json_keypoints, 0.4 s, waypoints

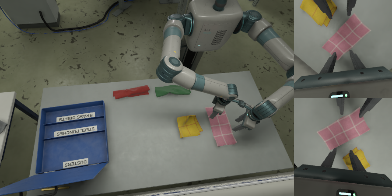R 567 -42 1011, 3 5 -100, 82 -57 -1, 54. L 660 77 1011, -3 -6 -100, -82 57 0, 55. Base. Camera 943 -543 2045, -45 8 -89, 11 99 4
{"right": {"points": [564.3, -47.5, 1130.8, 537.0, -20.3, 1011.2, 597.7, -62.7, 1010.7]}, "left": {"points": [663.9, 83.4, 1131.1, 629.0, 97.9, 1011.2, 690.8, 55.1, 1011.6]}, "base": [0.0, 0.0, 0.000]}

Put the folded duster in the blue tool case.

{"right": {"points": [608.5, -26.4, 1130.5, 572.0, -13.2, 1011.0, 645.9, -18.4, 1010.8]}, "left": {"points": [620.3, 103.8, 1131.1, 581.3, 95.6, 1011.9, 656.3, 90.8, 1011.3]}}
